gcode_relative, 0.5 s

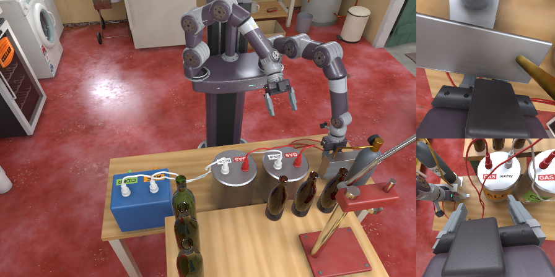R 422 132 1056, 71 14 -69, 19 -98 0, 94. L 510 370 804, 12 1 -99, 0 -100 -1, 36. Base. Camera 1294 -298 1860, -68 9 -72, 14 99 -1

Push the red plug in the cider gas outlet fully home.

T1 G91 G1 X-0.6 Y-0.1 Z-0.3
T2 G91 G1 X-0.4 Y-0.1 Z-5.6
